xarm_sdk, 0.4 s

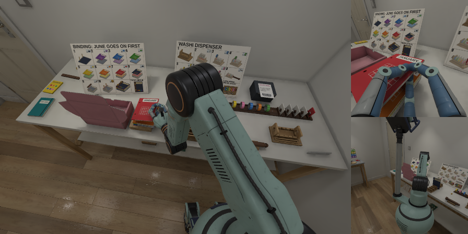R 522 315 111, 89 44 -11, 34 -80 -49, 1, tips 0 -7 145, 6 1 145, -10 6 146. Base. Head 0 56. Camera 43 209 726, 56 0 -83, -1 -100 0
arm.set_servo_cartesian([522.0, 315.3, 110.9, -102.1, -59.8, -53.3])
arm.set_gripper_position(5)
arm.move_thumb(0.0, -7.0, 145.1)
arm.move_index(5.8, 1.5, 145.1)
arm.move_middle(-10.4, 6.2, 146.1)
base.move(0.0, 0.0, 0.0)
head.move(-0.4, 56.2)

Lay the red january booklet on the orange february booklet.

arm.set_servo_cartesian([527.3, 318.8, 101.1, -103.2, -60.6, -52.1])
arm.set_gripper_position(125)
arm.move_thumb(0.0, 13.3, 131.7)
arm.move_index(-19.5, -11.6, 123.8)
arm.move_middle(16.8, -9.9, 123.8)
base.move(0.0, 0.1, 0.0)
head.move(-0.3, 56.1)
